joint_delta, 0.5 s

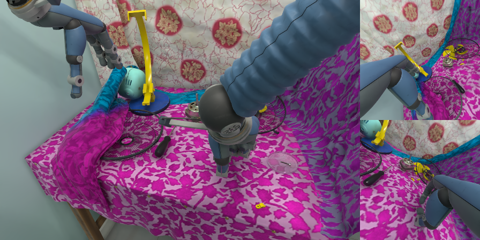R joints 111 11 37 111 47 51 -54, 649 -80 36, 0 0 -100, 100 -6 0, 5, tips 29 53 176, 33 97 179, 10 70 119, -18 65 106. L joints 152 5 -2 119 -4 4 -1, 665 303 268, 0 0 -100, -100 0 0, 154, tips 26 17 196, 37 -167 198, 7 -168 200, -22 -169 194. Torso joints 246. Camera 162 -176 543, 74 35 -58, 36 -93 -9

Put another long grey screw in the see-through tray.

R460486495473471505520499t500500500i499500500m500500500r500500500
